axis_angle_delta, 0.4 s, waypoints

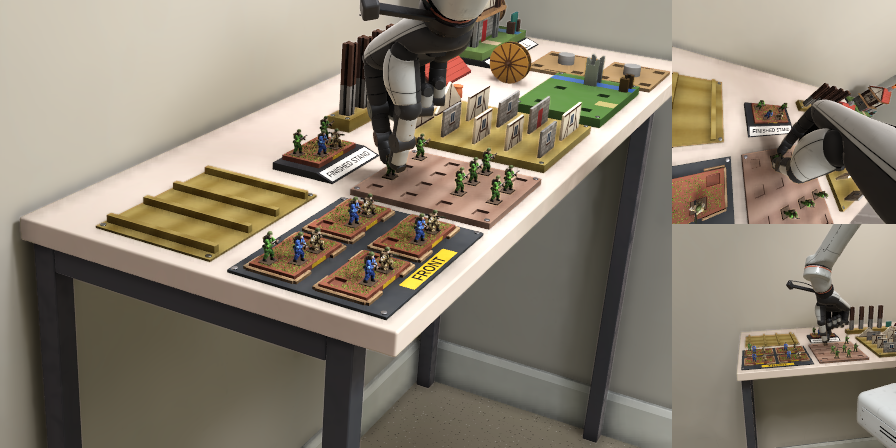R 619 -22 39, -3 3 -100, 56 -83 -4, 0, tips 22 53 177, 23 81 178, 9 62 104, -14 57 92, -30 56 83. Camera 427 1264 501, 18 -90 -40, -98 -22 5

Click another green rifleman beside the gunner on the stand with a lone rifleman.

position: 0.1 0.1 1.7; thumb: 0.1 0.5 -0.1; index: 0.1 -0.5 -0.1; middle: 0.0 0.0 -0.6; ring: 0.0 0.1 -0.6; little: 0.0 0.1 -0.5
